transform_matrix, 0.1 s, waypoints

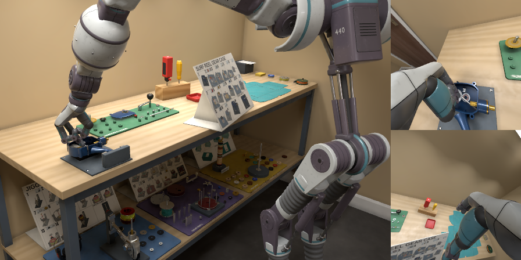R 597 68 567, 0 0 -100, 100 0 0, 119, tips 21 -14 152, 30 130 154, 6 130 155. L 296 820 58, -5 -30 -95, -51 -82 28, 0, tips 30 -55 100, 26 -60 154, 8 -55 93. Base. Camera -923 989 584, 83 -42 -37, -44 -90 3
right matrix: 0.002 1.000 0.002 0.597 1.000 -0.002 0.000 0.068 0.000 0.002 -1.000 0.567; gripper: 0.119; thumb: 0.021 -0.014 0.152; index: 0.030 0.130 0.154; middle: 0.006 0.130 0.155
left matrix: 0.860 -0.508 -0.045 0.296 -0.497 -0.815 -0.296 0.820 0.114 0.277 -0.954 0.058; gripper: 0.000; thumb: 0.030 -0.055 0.100; index: 0.026 -0.060 0.154; middle: 0.008 -0.055 0.093
base: 0.000 0.000 0.000

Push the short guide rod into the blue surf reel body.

right matrix: 0.000 1.000 0.001 0.597 1.000 0.000 0.000 0.068 0.000 0.001 -1.000 0.567
left matrix: 0.857 -0.514 -0.043 0.297 -0.502 -0.812 -0.297 0.821 0.118 0.276 -0.954 0.058; thumb: 0.031 -0.056 0.100; index: 0.026 -0.059 0.154; middle: 0.009 -0.055 0.093
base: 0.000 0.000 0.001
